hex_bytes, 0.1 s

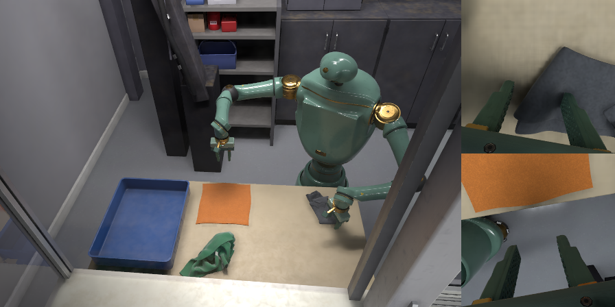R -82 1172 1213, 1 100 0, -100 1 4, 44. L 416 1314 924, -4 99 11, -31 -12 94, 56. Base. Camera 1334, -3 68 73, 100 4 0

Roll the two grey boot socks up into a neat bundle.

8008008008008008009A180480D81F7FB7F7801979800800800
